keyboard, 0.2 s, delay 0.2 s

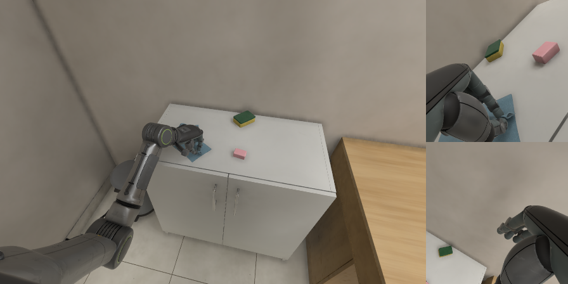R 178 -117 547, 0 100 0, 22 0 98, 114, tips 18 -13 147, 25 124 148, 5 125 149, -15 125 145, -33 123 122. L -67 652 608, 12 98 16, -59 20 -78, 0, tips 19 -47 147, 20 -65 148, 8 -53 75, -12 -51 67, -26 -50 61. Head 13 45. Camera 681, 0 71 71, 100 0 0

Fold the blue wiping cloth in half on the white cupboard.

L> a2 f1 s2 k2 j1 z5 thumb 0 4 1 index -1 -5 1 middle 0 0 1 ring 0 1 1 little 0 1 4
